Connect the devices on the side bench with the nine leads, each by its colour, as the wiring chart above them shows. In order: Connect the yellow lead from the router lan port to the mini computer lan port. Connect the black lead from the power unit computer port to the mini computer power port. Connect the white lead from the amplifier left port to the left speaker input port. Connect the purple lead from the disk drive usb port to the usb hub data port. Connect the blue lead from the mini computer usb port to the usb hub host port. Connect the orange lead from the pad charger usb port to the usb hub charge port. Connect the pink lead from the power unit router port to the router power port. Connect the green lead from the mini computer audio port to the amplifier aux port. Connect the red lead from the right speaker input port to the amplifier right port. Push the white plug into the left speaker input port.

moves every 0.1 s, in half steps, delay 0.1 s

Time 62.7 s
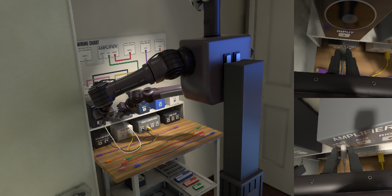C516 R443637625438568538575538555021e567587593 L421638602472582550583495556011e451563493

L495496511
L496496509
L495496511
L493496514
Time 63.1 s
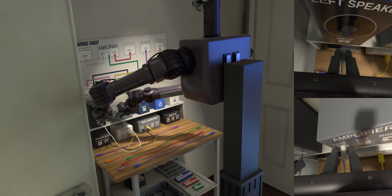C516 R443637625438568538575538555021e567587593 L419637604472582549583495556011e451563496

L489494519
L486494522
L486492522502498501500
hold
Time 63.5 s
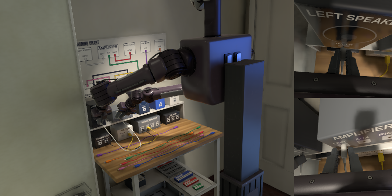C516 R443636624437568538574538555021e567587593 L417638606473583548583495556011e451564500

hold
hold
R503498499
hold
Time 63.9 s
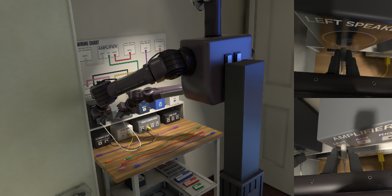C516 R443636624438568538574538555021e567587593 L417638607473584548583495556011e451564502

hold
L497494505502500501500
L501496498500500500510
L504496498
hold
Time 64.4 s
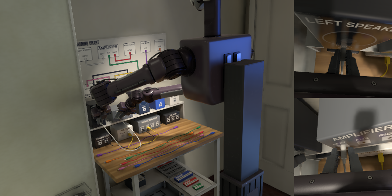C516 R443637625438568538575538555021e567587593 L417638607474584547583494556011e451564502

hold
hold
L504498498
R507496497 L506498494
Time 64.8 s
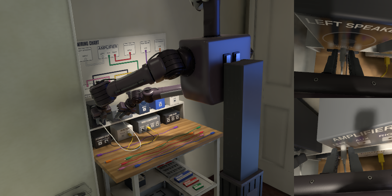C516 R443637625438568538575538555021e567587593 L417637607473584548583494556021e451564501

R518484481 L515486481
R533472462500502500500 L522474467500498500500
R554476452502512497500 L526482462500488500500e496488473
R573494448502522494503 L523498465499480502503
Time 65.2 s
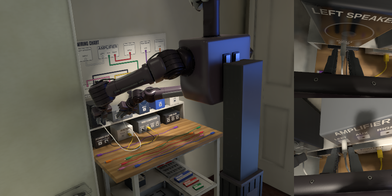C516 R446634621438568538575537555021e572591594 L419635603473584547582494557021e451562496

R586512447502528494500 L515514474499474502500
R593522451501532491500 L509526482499470502500
R597526459501534488500 L507530486499468502500
R598528469501536488500 L508528484501468503500
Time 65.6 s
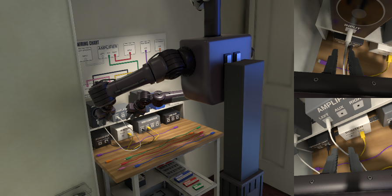C516 R464635609450571550586533539024e581596595 L422638597464584541570496571021e451563494

R598532493501536491500 L509528482501468503500
R600534516499536490500 L509528482500468500500
R597534538499536490500 L509528482499468502500
R594536553499536490500 L509528482499470502500
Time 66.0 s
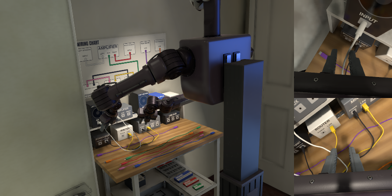C516 R486642607471574560596526515024e587596600 L424645593454583531550496587024e453568497

R594538558497536491500 L508528481499470502500
R593540555497536491500 L508528481499468502500e512522529
R593538555497536491500 L511530481499468502500
R593536555497536491500 L512526482499470502500
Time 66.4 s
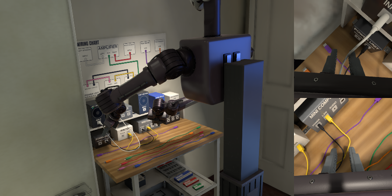C516 R506651619493577564597519488024e595597604 L425651590447583518528497596024e455573501

R594536553496534492500 L513528480499470502500
R591536554493534493500 L511528481499468502500
R583536556493534493500 L509528482499468502500e534542525
R568534560494534494500 L509528482497468501500e537544520
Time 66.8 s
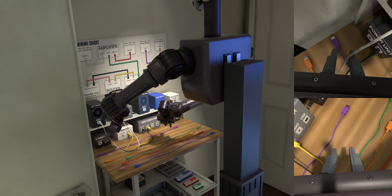C516 R526660632515579559591512461024e604599604 L427658586444582504504498600024e460580506

R545528566494532494500 L507528478497468501500e535540519
R522522568494528494500 L502526479499470502500e531532518
R507516565496526495500 L496526481499470502500e528526519
R498512564495524497500 L491524482500468500500e527522521
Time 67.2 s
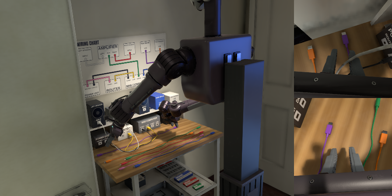C516 R536667647533581549579505439024e602601600 L428665582444582489479499598024e468589510

R497512563494522498500 L486522481500468500500e522516524
R496512557496520499500 L488520482499472502500e516506527
R498504532498512499500 L493510488499484502500e507500522
R500498507 Le502498511
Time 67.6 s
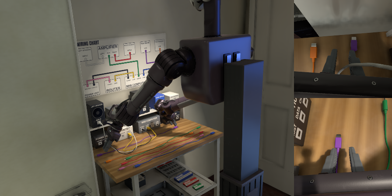C516 R536670661543582539567500426024e586597599 L425671578448582475457500590024e473593514

R503496499
hold
hold
hold
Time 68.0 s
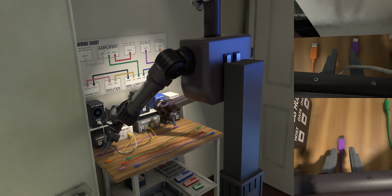C516 R535671662544581538566500425024e584596599 L424671577449582474455500589024e473593514

R509504511 L487506508500498500500
R518512519 L473512516501496498500
R522516522503500499500 L469512518501496498500
R519516518 L470512516501496498500
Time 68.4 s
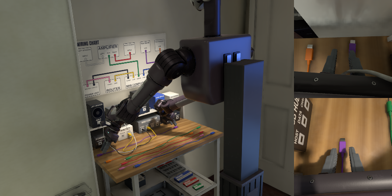C516 R537672664544581538566500425024e584595599 L421673579450582473453500588024e472591518

R513516509 L481516511
R506514502 L491518503
R504510498 L498514499
R504506498 L501510498
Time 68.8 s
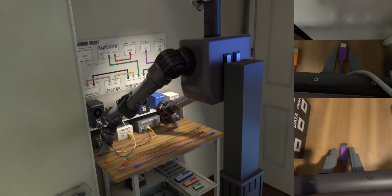C516 R539677667544581539566500425024e581594599 L416677582451583472452501588024e473588526

R504502498
hold
hold
R504498498500500500476 L502498497500500500476
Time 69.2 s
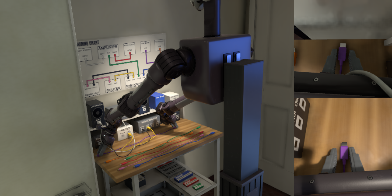C516 R539678667544581539566500425024e580593598 L415679582451583473452500588024e474588527

hold
hold
hold
hold
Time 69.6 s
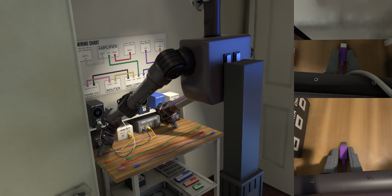C516 R539678667544581539566500425016e580593598 L415679582451583473452500588015e474588527

hold
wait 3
R505496496 L505496496
hold
hold
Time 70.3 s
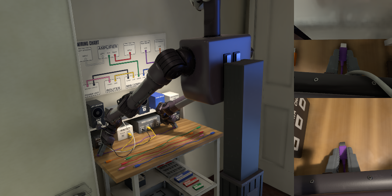C516 R539678667544581539566500425015e580593598 L416679582451583473452500588015e474588527

hold
R499474487e516506506 L524482485
R491454477500498500500e533514508 L545468472
R494454472500488500500e540516508 L553466461500504500500
R498464470500478500500 L560468453500510500500e511532423
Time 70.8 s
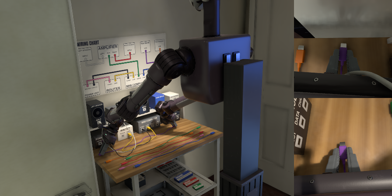C516 R537673665544581540567500426015e585596599 L420675579451583473452500588015e473591519

R502476472500474500500 L567474446500520500500e516532405
R503486478500472500500 L573482438499528502500e514522399
R502488479500470500500 L577488436499530502500e508506402
R503488478500470500500 L577488438498532499500e500490411
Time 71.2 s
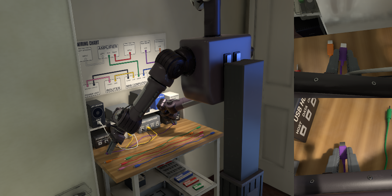C516 R537668659537581546578500438015e598600601 L432670570448583479463499593015e475597497

R503490478500470500500 L578486444498534499500e491476424
R503490478500470500500 L578482456500534500500e483470438
R502490479500468500500 L578480477500534500500e482470459
R503490478500468500500 L575478500500534500500
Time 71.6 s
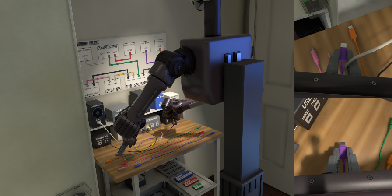C516 R537666654525581554591500458015e608601602 L449667557444583493487500599015e473592479

R503490478500470500500 L575474521498534499500
R504492476500470500500 L574472540497534501500
R503492473500470500500 L574468559499534502500
R504492472500470500500 L570466571502532501500
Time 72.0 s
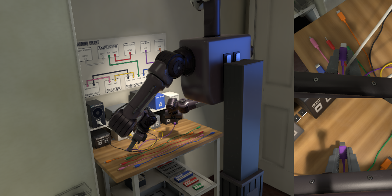C516 R537663649510581558599500484015e618601602 L466661562445583509516501599015e471590479

R503492473500470500500 L569464577503532499500
R504494476500470500500 L566464581500534500500
R501494477500470500500 L564464581500534500500
R502492475499470502500 L565464582500532500500
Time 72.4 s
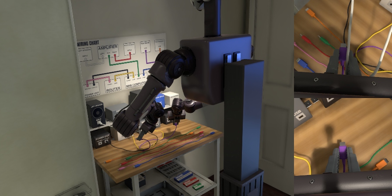C516 R537662643496580559600500508015e627600602 L479653578448583522540500592015e473595489

R503492473499470502500 L566464581500532500500
R503494473500472500500 L565466575502530501500
R504496483500482500500 L548478547503520499500
R504496493 L533490515
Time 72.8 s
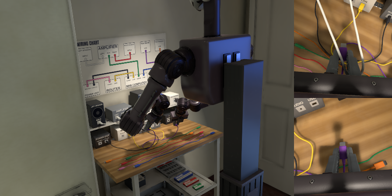C516 R537661638484581557596500528015e635599600 L489647594454583532557501582015e478599502

hold
hold
hold
hold
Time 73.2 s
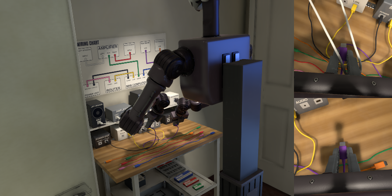C516 R536661637481581556594500533015e636599600 L490646598456583535561500579015e478599503

R507500500
R509500501
hold
R506498499
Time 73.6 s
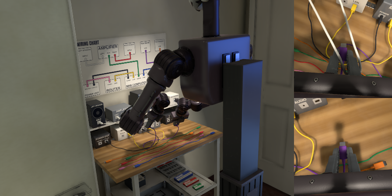C516 R537661637481581556595500533015e637599600 L491646598456583535561500579015e478599503

hold
hold
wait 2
B501493500
B502481500
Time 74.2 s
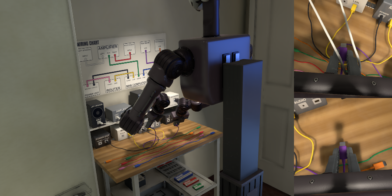C516 R537661637481581556595500533015e637599600 L491646598456583535561500579015e478599503

B503468500
B503457500
B504449499
B504447499
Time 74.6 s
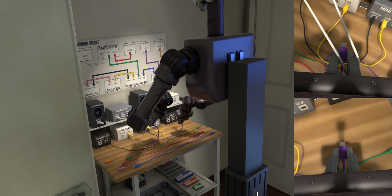C516 R547661647481581556594499533015e647599608 L496646608454582533559500581015e488599511

R510494492 L532492492502504501500 B499515498
L526492476504506498500
hold
hold
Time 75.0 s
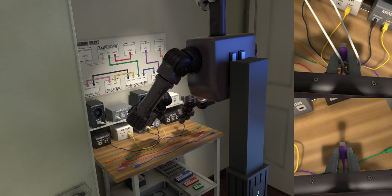C516 R546660644481581556595499533015e648598609 L493646604454582534559500581015e486597510

hold
hold
hold
hold
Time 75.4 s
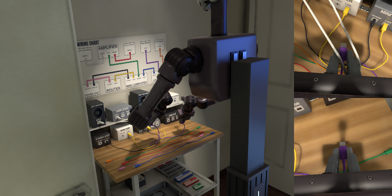C516 R548662647481581555595500533015e648599608 L494646608453582532558501581015e487598511

hold
hold
R508500503 L508496503499500502500
hold
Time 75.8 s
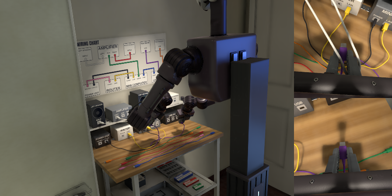C516 R547661646481581556594500533015e647599609 L493646606453582533558501581015e487598510

hold
hold
hold
R504498498
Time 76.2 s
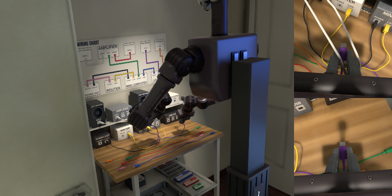C516 R547661646481581556594500533015e647599609 L492646606452582532558502582015e486597510

hold
hold
hold
hold
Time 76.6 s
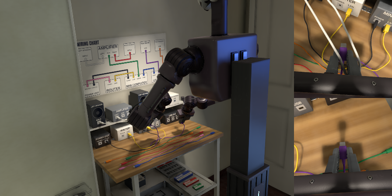C516 R547661646481581556594500533015e647599609 L492646606452582532558502582015e486597510

hold
hold
hold
hold
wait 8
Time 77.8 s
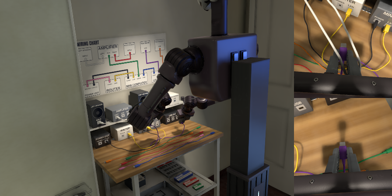C516 R547661646481581556594500533015e647599609 L492646606452582532558502582015e486597510

hold
hold
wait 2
L509518511501502498500
L499538519501504498500
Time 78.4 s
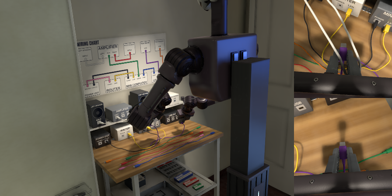C516 R547661646481581556594500533015e647599609 L492646606452582532558501582015e486597510

L490542522
L484544523501504498500
L481544521501504498500
L475544519501504498500
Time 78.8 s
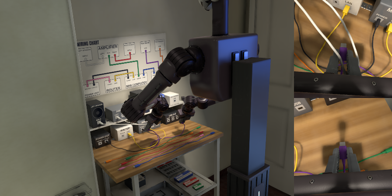C516 R548661646481581556594500533015e647599609 L488656611454582534560501580015e479590515

L474546521501504498500
L472544520
L475544519501502498500
L476544518501504498500e503494528
